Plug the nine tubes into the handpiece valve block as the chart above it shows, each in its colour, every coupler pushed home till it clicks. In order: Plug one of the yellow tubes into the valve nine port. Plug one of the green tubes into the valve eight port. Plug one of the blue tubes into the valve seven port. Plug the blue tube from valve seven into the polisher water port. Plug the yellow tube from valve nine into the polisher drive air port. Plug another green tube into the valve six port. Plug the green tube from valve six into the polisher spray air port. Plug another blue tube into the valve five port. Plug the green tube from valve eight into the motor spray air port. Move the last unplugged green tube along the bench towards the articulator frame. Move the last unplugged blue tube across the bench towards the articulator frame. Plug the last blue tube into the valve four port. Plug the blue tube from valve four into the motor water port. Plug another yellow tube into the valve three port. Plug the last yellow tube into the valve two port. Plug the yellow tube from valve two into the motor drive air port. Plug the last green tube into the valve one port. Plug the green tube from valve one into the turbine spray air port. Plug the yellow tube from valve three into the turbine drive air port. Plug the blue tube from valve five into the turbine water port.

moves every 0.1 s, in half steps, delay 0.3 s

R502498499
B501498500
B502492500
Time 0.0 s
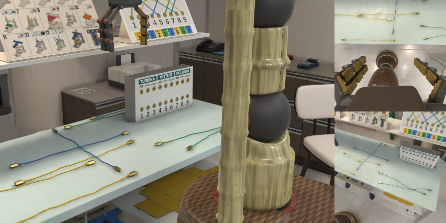C518 R473557570501600500565500576132e535466489

B504483500
B505474500
B507466501
B510458501
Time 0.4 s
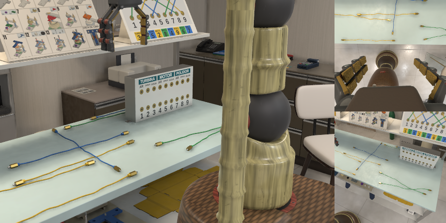C518 R474557572501600500565499576132e536466492

B512451501
B513445500
B513440501
B514435501
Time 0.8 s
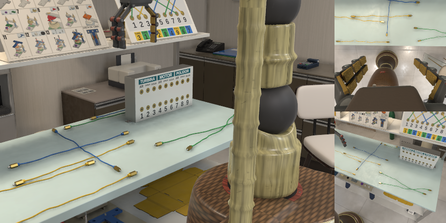C518 R481557585501600500565500576132e542466502

B516431501
B516428501
B516427501
B516427501
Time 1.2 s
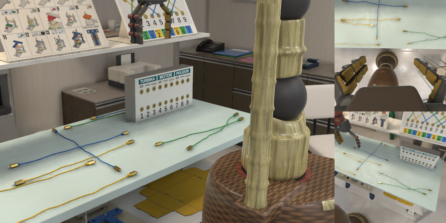C518 R493557607501600500565500576132e554466524

B517428501
B516430501
B515433500
B514438500
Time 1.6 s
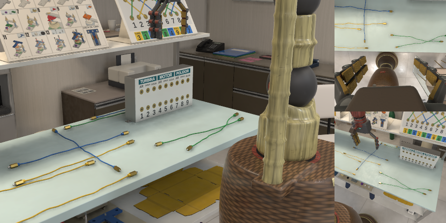C518 R509557638501600500564500576132e571466557

B513443501
B512449501
B510455501
R499496496 B508463500
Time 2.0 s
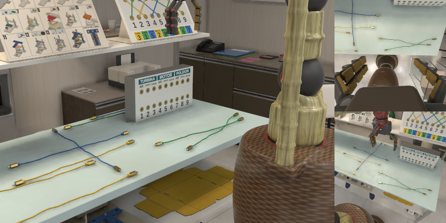C518 R521557662501600499564500577132e584466580

B506471500
B505479500
B503488500
hold
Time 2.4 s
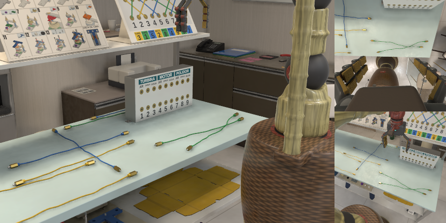C518 R529557676501600499564500577132e592466595

hold
hold
hold
hold
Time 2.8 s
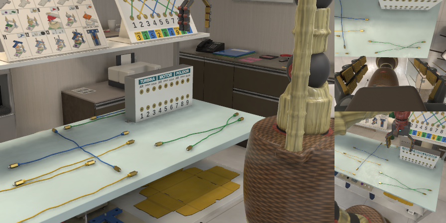C518 R530557679501600499564500577132e593466598

hold
R502502499
R502510499e495516505
R502520499e495528505
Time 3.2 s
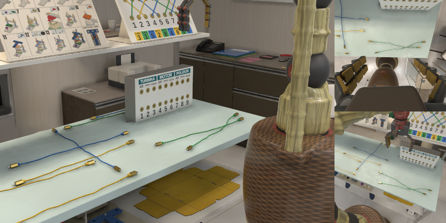C518 R530557678501600500564500577132e593466598

R502532499e495540505
R502540499e495544505
R502550499e494548507
R502554499e494548507
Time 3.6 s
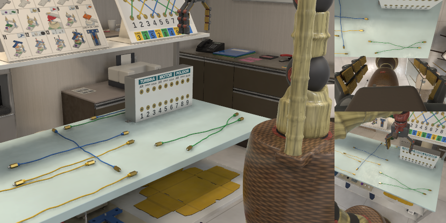C518 R530560678501600500564500577132e593468598

R502548499e494546507
R502542499e495544505
R502534499e496544505
R502536499e496546505
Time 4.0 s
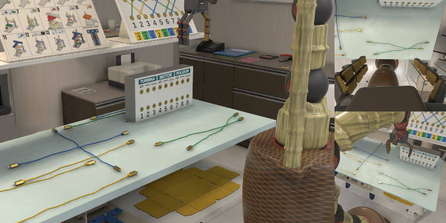C518 R530571678501600500564500577132e593477598

R502540499e496546505
R502544499e494546507
R502542499e494544507
R502538499e496544505
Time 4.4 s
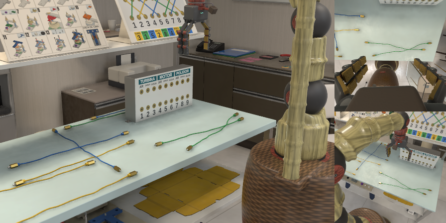C518 R530580678501600500564500577132e593486598

R502538499e496544505
R502538499e496544505
R502538499e494544507
R502538501e494544507
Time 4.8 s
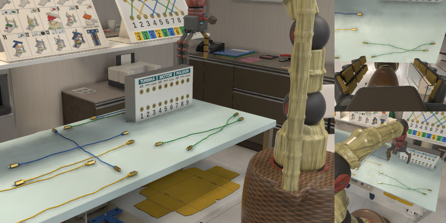C518 R530590678501600500564500577132e593497598

R502540501e494544507
R502538499e496544505
R502538499e496544505
R502538499e496544505
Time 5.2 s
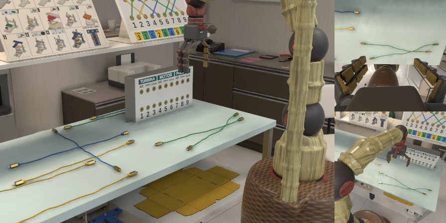C518 R530598678501600500564500577132e593504598

R502540499e495544505
R502538499e496544505
R502532499e496544505
R502522499e497540503
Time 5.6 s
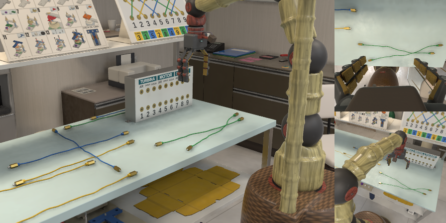C518 R530607678501600500564500577132e593515598

R501512498e496524505
hold
R502498501
hold
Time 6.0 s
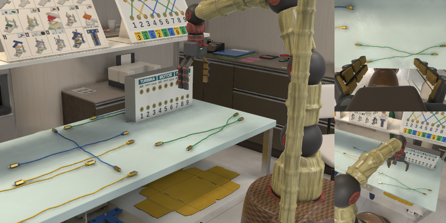C518 R530613678501600500564500577132e593522598

hold
hold
R495502495500504500460
R486506490500510500460
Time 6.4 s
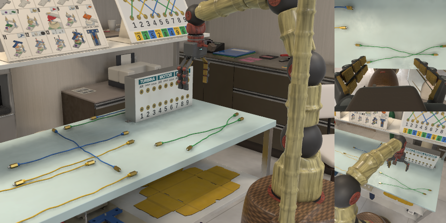C518 R530613678501600500564500577132e593522598

R469514483501518502460
R458520478501526502500
R447526473501532502500
R442530469501536502460
R438532468501538502460
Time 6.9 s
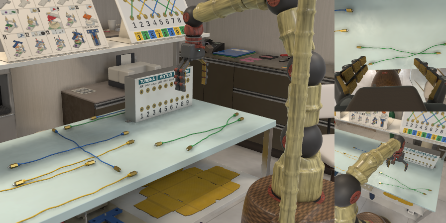C518 R525615676500600500571500570132e591522598

R438532468501538502460
R440532469501538502460
R440530469501538502460
R440530469501538502460
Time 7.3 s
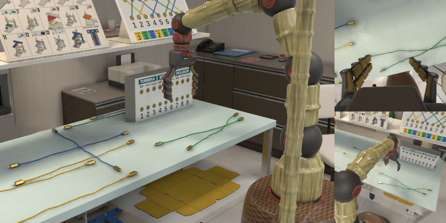C518 R514621671500600502585499552107e587524599

R440530469503538503465
R440532469503538503500
R441532467501538502500
R440530469501538502500
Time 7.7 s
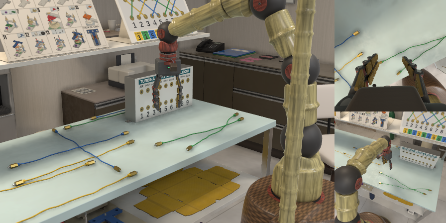C518 R500629664500600503597499523065e578527601

R440530471501538502500
R440530469501538502500
R440530469502538501500
R442530469502538501500
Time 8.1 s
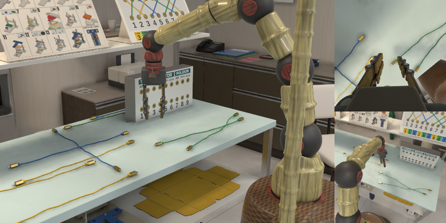C518 R487636657501600505600499496044e568530602

R442532469504538501500
R447532473504538501500
R453532474502538501500
R467532483501536502500
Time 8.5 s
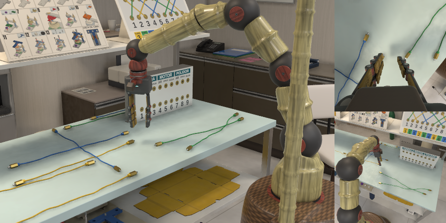C518 R474643651503600507595499469044e558536602

R480530488501530502500
R493522496500522500500
R500512500500514500500
R502504501
